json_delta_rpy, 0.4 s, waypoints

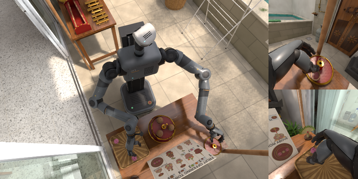R 630 -196 163, 44 36 -82, 63 -77 0, 57, tips 16 10 124, 27 83 125, 6 83 125, -13 40 66. L 746 426 86, 65 -16 -74, -24 -97 0, 44, tips 17 -17 124, 26 -76 125, 6 -77 125, -13 -40 66. Base. Camera 616 -182 1335, -36 8 -93, 28 96 -3

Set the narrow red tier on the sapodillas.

{"right": {"position": {"x": 0.0, "y": 0.1, "z": 0.1}, "thumb": {"thumb_x": 0.1, "thumb_y": -0.1, "thumb_z": 0.0}, "index": {"index_x": 0.0, "index_y": -0.4, "index_z": 0.0}, "middle": {"middle_x": 0.0, "middle_y": 0.2, "middle_z": 0.0}, "ring": {"ring_x": -0.1, "ring_y": 0.4, "ring_z": -0.3}}, "left": {"position": {"x": 24.4, "y": -5.9, "z": -31.6}, "grip": 0.45, "thumb": {"thumb_x": 0.0, "thumb_y": -1.6, "thumb_z": 0.0}, "index": {"index_x": 0.1, "index_y": 1.5, "index_z": 0.0}, "middle": {"middle_x": 0.0, "middle_y": 1.5, "middle_z": 0.0}, "ring": {"ring_x": 0.0, "ring_y": 0.0, "ring_z": 0.1}}}
